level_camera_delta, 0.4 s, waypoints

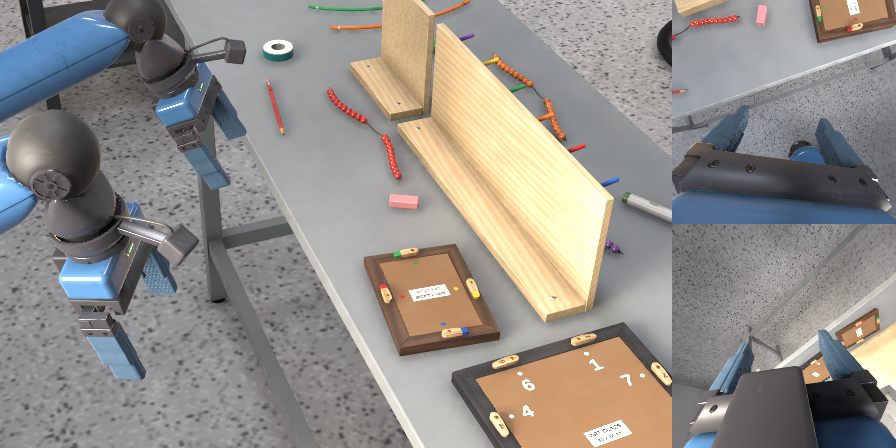R -183 717 769, 21 97 14, 19 -18 97, 94. L -146 813 1206, 43 90 4, -14 11 -98, 94. Base. Camera 946, 0 61 79, 100 0 0

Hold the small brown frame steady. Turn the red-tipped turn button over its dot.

R500500500 L500500500 B517513507
